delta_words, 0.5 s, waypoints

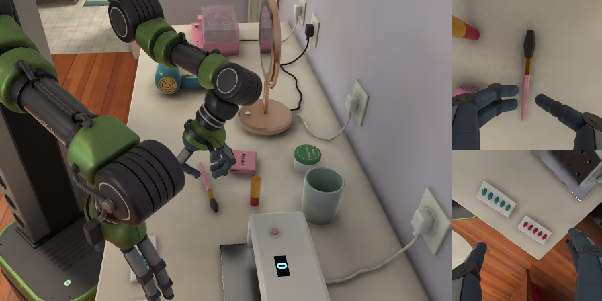R -148 538 381, 0 100 0, 76 0 -65, 126, tips 0 -75 146, 12 74 147, -12 74 147. L -45 633 694, 0 100 0, -97 0 -24, 24, tips 0 21 129, 12 -20 131, -12 -20 131. Camera 663, 0 63 78, 100 0 0

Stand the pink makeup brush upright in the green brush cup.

R down 1 L right 1 down 33 away 1 ccw 1 open 1t500499500i500500500m500500500
